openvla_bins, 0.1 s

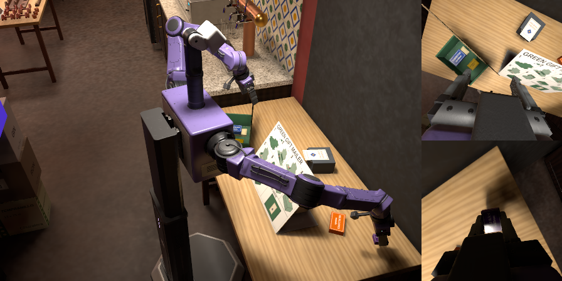R 661 377 1428, 30 76 57, -11 63 -77, 38. L 178 -203 1697, 33 64 69, 41 56 -72, 90. Base. Camera 1279, -3 -78 -62

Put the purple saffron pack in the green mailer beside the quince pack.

121 110 129 128 126 126 80 128 128 128 128 128 128 245 128 128 128
